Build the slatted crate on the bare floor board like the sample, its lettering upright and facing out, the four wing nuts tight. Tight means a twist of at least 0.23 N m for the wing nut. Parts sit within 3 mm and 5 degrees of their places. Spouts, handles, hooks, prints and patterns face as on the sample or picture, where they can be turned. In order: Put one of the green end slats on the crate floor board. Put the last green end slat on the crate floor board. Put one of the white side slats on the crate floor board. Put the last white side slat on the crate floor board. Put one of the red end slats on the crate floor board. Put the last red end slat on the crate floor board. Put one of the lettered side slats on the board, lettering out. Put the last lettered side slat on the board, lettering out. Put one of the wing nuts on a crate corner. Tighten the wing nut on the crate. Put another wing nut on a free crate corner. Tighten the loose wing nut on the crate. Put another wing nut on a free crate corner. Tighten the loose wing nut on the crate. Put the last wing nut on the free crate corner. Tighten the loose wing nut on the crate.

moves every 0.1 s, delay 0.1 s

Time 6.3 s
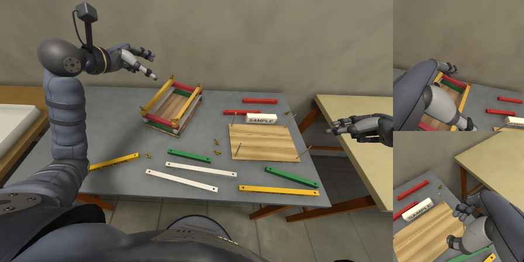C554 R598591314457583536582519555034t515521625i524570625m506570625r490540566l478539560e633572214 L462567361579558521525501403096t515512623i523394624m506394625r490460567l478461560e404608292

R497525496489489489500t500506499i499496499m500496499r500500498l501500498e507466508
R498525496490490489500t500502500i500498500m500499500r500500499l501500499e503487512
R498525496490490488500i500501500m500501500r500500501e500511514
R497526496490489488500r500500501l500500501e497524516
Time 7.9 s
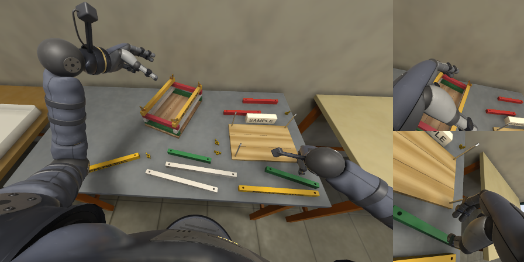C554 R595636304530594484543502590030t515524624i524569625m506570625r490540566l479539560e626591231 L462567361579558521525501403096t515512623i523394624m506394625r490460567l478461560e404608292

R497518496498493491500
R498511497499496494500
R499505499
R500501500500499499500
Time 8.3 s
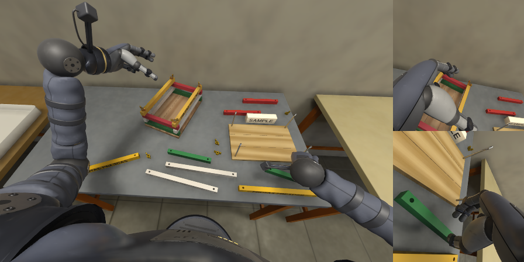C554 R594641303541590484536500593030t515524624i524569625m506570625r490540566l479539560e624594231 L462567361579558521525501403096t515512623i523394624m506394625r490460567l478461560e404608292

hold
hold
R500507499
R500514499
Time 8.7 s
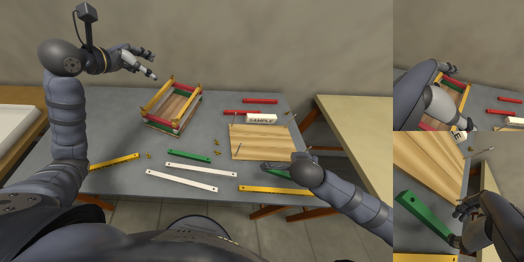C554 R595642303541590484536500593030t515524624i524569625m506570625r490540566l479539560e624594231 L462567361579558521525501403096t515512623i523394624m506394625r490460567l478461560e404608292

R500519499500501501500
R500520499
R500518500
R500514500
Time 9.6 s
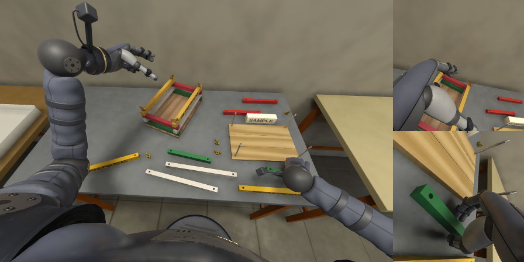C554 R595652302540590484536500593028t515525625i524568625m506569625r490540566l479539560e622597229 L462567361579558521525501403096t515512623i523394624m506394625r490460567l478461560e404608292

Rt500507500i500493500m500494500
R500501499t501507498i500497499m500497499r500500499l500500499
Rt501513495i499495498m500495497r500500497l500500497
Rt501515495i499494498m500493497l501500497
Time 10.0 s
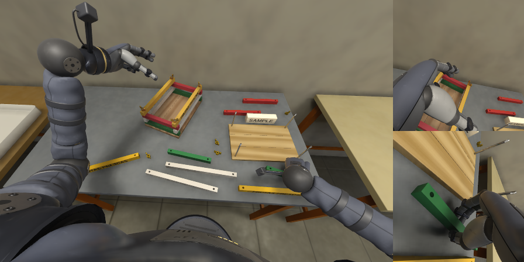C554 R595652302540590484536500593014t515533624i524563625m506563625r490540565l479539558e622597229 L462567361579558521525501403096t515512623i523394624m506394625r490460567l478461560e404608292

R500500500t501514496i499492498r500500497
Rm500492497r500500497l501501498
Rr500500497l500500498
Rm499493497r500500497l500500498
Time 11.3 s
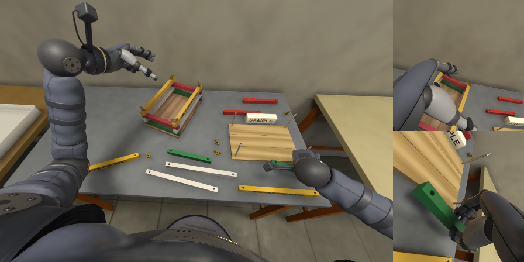C554 R595634305543590489524500597013t515534624i524562625m506562625r490541557l478541552e629586230 L462567361579558521525501403096t515512623i523394624m506394625r490460567l478461560e404608292

R505472513500481500500
R505479513500481501500m499491496r500501499
R505482514500481501500
R506484514500481500500
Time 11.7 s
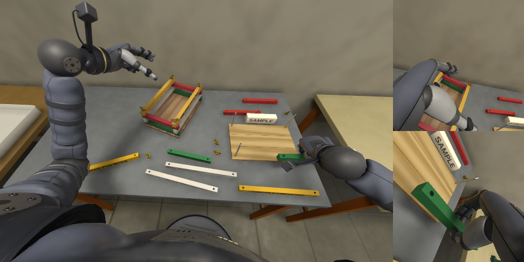C554 R597622311544590501497500600012t515534624i524562625m506562625r490542556l478542551e633574227 L462567361579558521525501403096t515512623i523394624m506394625r490460567l478461560e404608293

R506486513501481500500
R506489513501481501500
R506490513500481501500
R506491513500480500500
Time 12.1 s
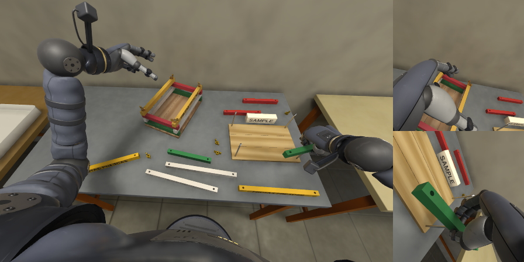C554 R600617317541590514469500595012t515534624i524562625m506562625r490543556l478542551e635565223 L462567361579558521525501403096t515512623i523394624m506394625r490460567l478461560e404608293

R505493513500480500500
R506494513500481500500
R506495514500481500500
R506496514501481500500
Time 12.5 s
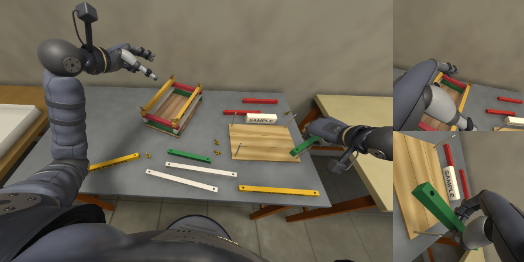C554 R602614323536590524443500582012t515534624i524562625m506562625r490543556l478542551e635562222 L462567361579558521525501403096t515512623i523394624m506394625r490460567l478461560e404608293

R506496513501481501500
R506497513500480500500
R506498514500480500500
R506500514500480500500t502518494i498490497r500501500
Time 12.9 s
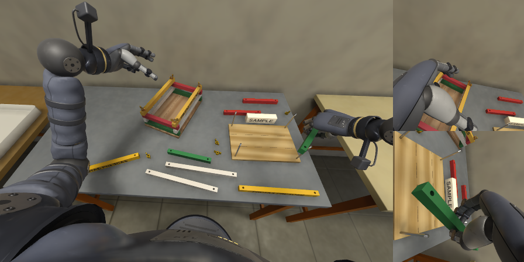C554 R604612330527590534422500563012t515534624i524562625m506562625r490543556l478542551e635565226 L462567361579558521525501403096t515512623i523394624m506394625r490460567l478461560e404608293

R506500514500481500500
R506501514500481500500
R506502514500480500500
R506504514500480500500t502516495i499491497m500492497
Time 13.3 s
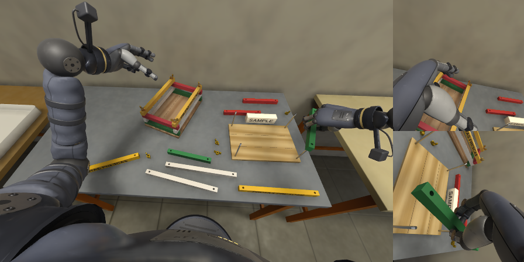C554 R607613336516590540408499539012t515534624i524562625m506562625r490543556l478542551e633572234 L462567361579558521525501403096t515512623i523394624m506394625r490460567l478461560e404608293

R507506514500481500500t501512497i499493498m500494498
R506508513500482500500
R505510512500484500500t501512496
R503512509500488499500
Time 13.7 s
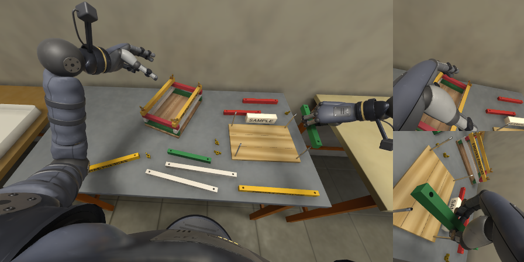C554 R609616342504590542401499512013t515533624i524561625m506562625r490543556l478542551e629578245 L462567361579558521525501403096t515512623i523394624m506394625r490460567l478461560e404608292

R502511505500493499500
R501507501
hold
R500500499500500500500
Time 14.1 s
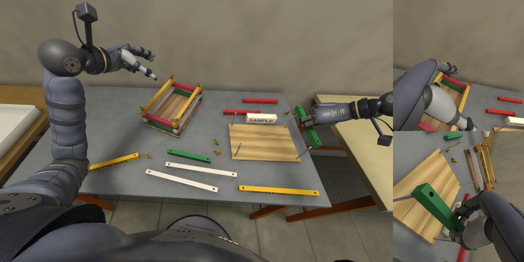C554 R609620344501590543400499503013t515533624i524561625m506562625r490543556l478542551e627580249 L462567361579558521525501403096t515512623i523394624m506394625r490460567l478461560e404608292

hold
R500500500
R500502500500501501500
R499504499
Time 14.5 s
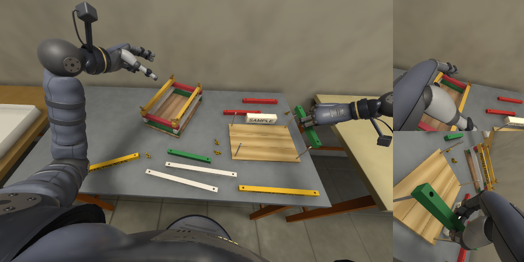C554 R610620344500590543400499503013t515533624i524561625m506562625r490543556l478542551e627580248 L462567361579558521525501403096t515512623i523394624m506394625r490460567l478461560e404608292

R499506499499502501500
R500507500
R500507500
R500505500
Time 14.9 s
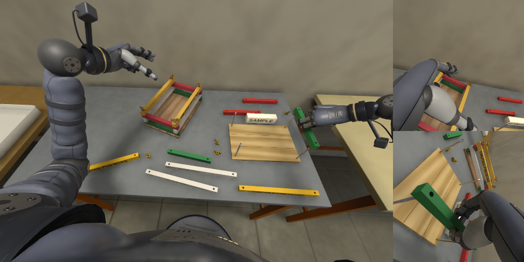C554 R609623344500591542400498505013t515533624i524561625m506562625r490543556l478542551e627581248 L462567361579558521525501403096t515512623i523394624m506394625r490460567l478461560e404608293

R500503500e501498500
hold
hold
hold
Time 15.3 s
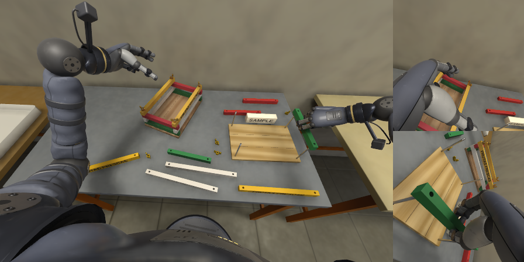C554 R609624344500591542400498505013t515533624i524561625m506562625r490543556l478542551e627581248 L462567361579558521525501403096t515512623i523394624m506394625r490460567l478461560e404608293

R501500499500500502500
R501502499500500503500
R501507500500500503500
R500513500
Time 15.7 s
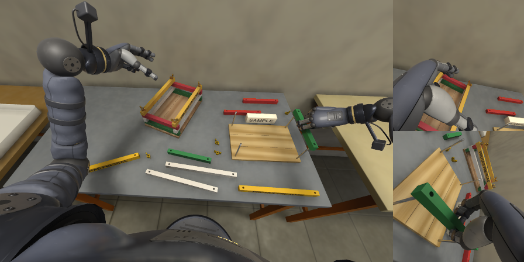C554 R610625344497591542400495505013t515533624i524562625m506562625r490543556l478542551e627582248 L462567361579558521525501403096t515512623i523394624m506394625r490460567l478461560e404608293

R500516500500500500500
R500518500500500499500
R500523500500500498500
R500530500
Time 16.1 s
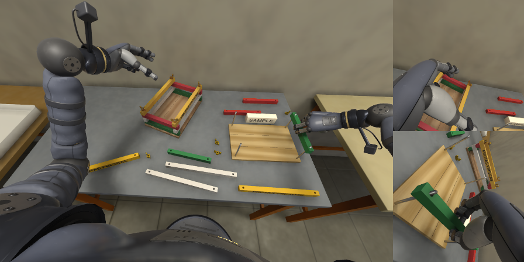C554 R610633344498591542400496505013t515533624i524562625m506562625r490543556l478542551e626585249 L462567361579558521525501403096t515512623i523394624m506394625r490460567l478461560e404608293

R499534500500500498500
R499533500
R499526499
R499518500500500499500t502509497i499495498m500495498
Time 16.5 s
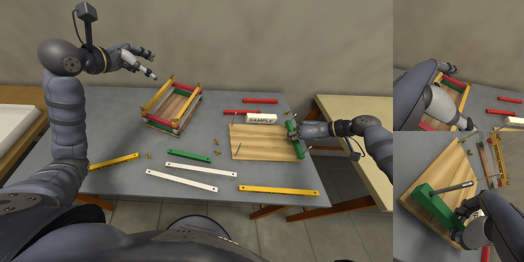C554 R609646344499591542400497505013t515533624i524562625m506562625r490543556l478542551e622590250 L462567361579558521525501403096t515512623i523394624m506394625r490460567l478461560e404608292

R500508500t501503499i500498499m500498499
Rt500499500i500501500m500501500
Rt500498500i500502500m500503500
Rt500497500i500503500m500504500
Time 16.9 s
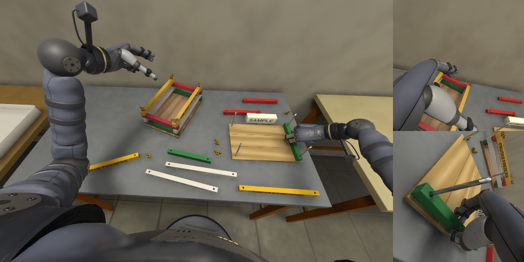C554 R609649344500591542400498505017t515531624i524563625m506564625r490543556l478542551e622591250 L462567361579558521525501403096t515512623i523394624m506394625r490460567l478461560e404608293

R500500500t500496500i500504500m500504500
Rt500494500i500505500m500504500r500498503l501498502
Rm500503500r500499503l501497503
Rr500498507l500499504
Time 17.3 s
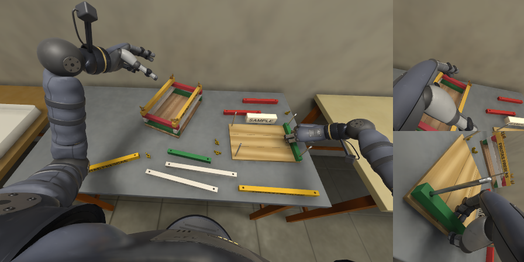C554 R609649344500591542400498505027t515526624i524568625m507568625r490542558l479540553e622591250 L462567361579558521525501403096t515512623i523394624m506394625r490460567l478461560e404608293

Ri500501500r500500504l500499503
Rr500500504
Rr500500502l500500502
Rr500500502l500500502
Rr500500502
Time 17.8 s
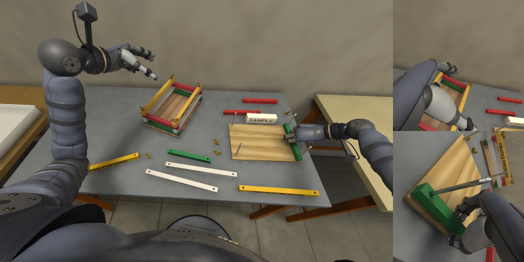C554 R609649344500591542400498505029t515525624i524569625m507569625r490541565l478539557e622591250 L462567361579558521525501403096t515512623i523394624m506394625r490460567l478461560e404608293

Rr500499501l501500502
R500499499r500499501
R499493499l500500502
R498485500500499500500l500500501e505491498
R489475499500496500500
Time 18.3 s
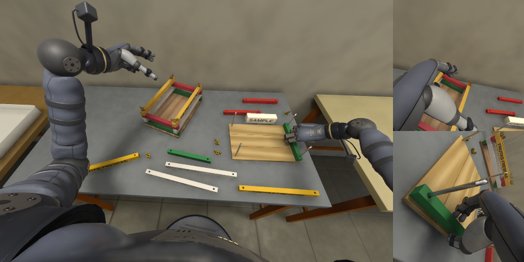C554 R609646344500591542400498504029t515525624i524569625m507569625r490540566l479539559e623589250 L462567361579558521525501403096t515512623i523394624m506394625r490460567l478461560e404608293

R478467496500493500500
R465467494500489500500
R458470494500486500500
R452475493500484500500
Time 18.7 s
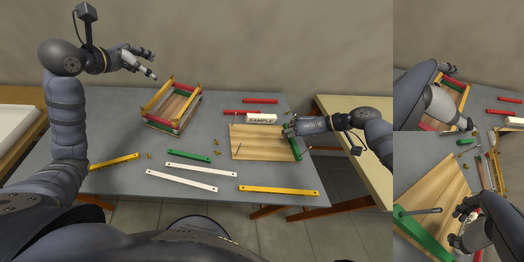C554 R595632342494591542401499489029t515525624i524569625m507569625r490540566l479539560e625586250 L462567361579558521525501403096t515512623i523394624m506394625r490460567l478461560e404608293

R451477493500483500500
R450481493500483500500
R449482493500483501500e492500519
R448484492500482501500
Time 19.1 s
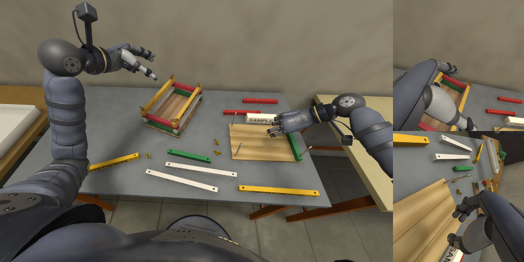C554 R574624338484591539406499465029t515525624i524569625m507569625r490540566l479539560e622586256 L462567361579558521525501403096t515512623i523394624m506394625r490460567l478461560e404608293

R448486493501482500500
R447488493501483500500
R447489493500483500500
R447492492500482500500
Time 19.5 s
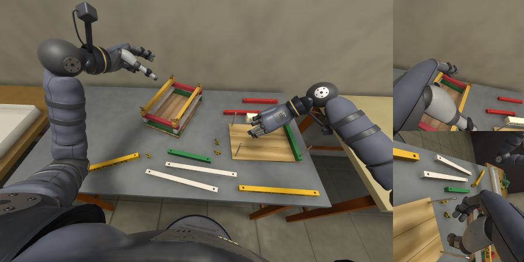C554 R551618335475590535418499442029t515525624i524569625m507569625r490540566l479539560e615588267 L462567361579558521525501403096t515512623i523394624m506394625r490460567l478461560e404608293

R447494493500482501500
R447496493500482501500e472502530
R446498493500482500500
R446501493500482500500
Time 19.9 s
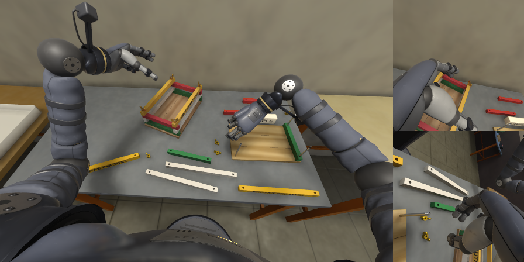C554 R528617332466590527437499422029t515525624i524569625m507569625r490540566l479539560e603589280 L462567361579558521525501403096t515512623i523394624m506394625r490460567l478461560e404608292

R446505493500482500500
R448509493501483501500
R449515493501483501500
R453523493500484500500
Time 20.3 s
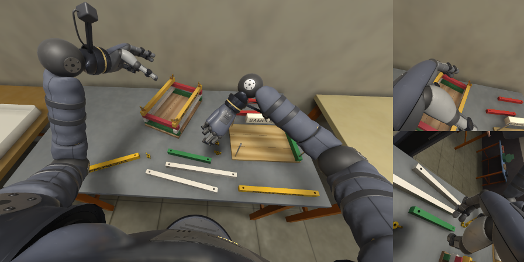C554 R505621328460590518459500409029t515525624i524569625m507569625r490540566l479539560e585592291 L462567361579558521525501403096t515512623i523394624m506394625r490460567l478461560e404608292

R457530494500486500500
R468537496501490500500e469509505
R479538497501493501500e478509501
R490531498
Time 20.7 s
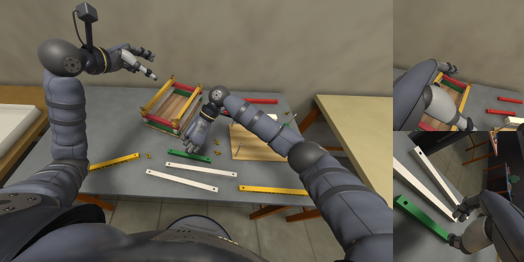C554 R490635326458590511475500403029t515525624i524569625m507569625r490540566l479539560e571595294 L462567361579558521525501403096t515512623i523394624m506394625r490460567l478461560e404608292

R497521499500499500500
R500511500
R500503500
hold
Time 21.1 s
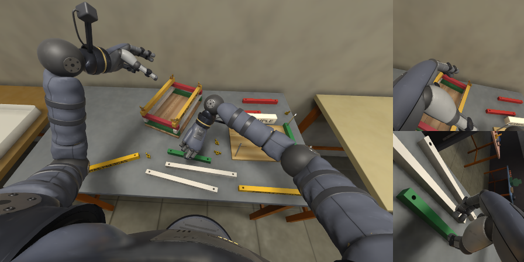C554 R489641326458590510476500403029t515525624i524569625m507569625r490540566l479539560e569597293 L462567361579558521525501403096t515512623i523394624m506394625r490460567l478461560e404608292

hold
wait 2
R500506500
R500513501
R500519500
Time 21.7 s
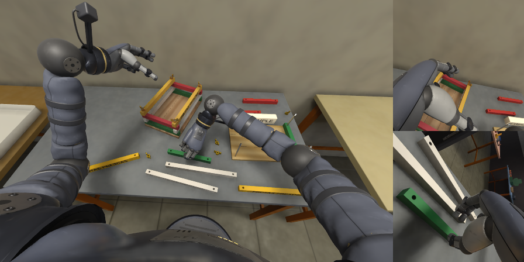C554 R489643326458590511476500403029t515525624i524569625m507569625r490540566l479539560e568598293 L462567361579558521525501403096t515512623i523394624m506394625r490460567l478461560e404608292

R501521500
R501519500
R500515500
R500509500
